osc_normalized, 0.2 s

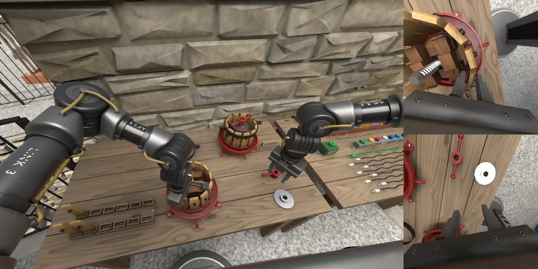R 400 -350 211, -1 1 -100, -83 -56 0, 50. L 365 39 168, 0 1 -100, -90 44 0, 24. Base. Camera 130 -9 774, 68 -8 -73, -12 -99 0

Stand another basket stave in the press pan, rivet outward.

[0.000, 0.000, 0.000, 0.000, 0.000, 0.000, 0.10, -0.005, 0.000, 0.005, 0.000, 0.000, 0.000, 0.57, 0.000, 0.000, 0.000]
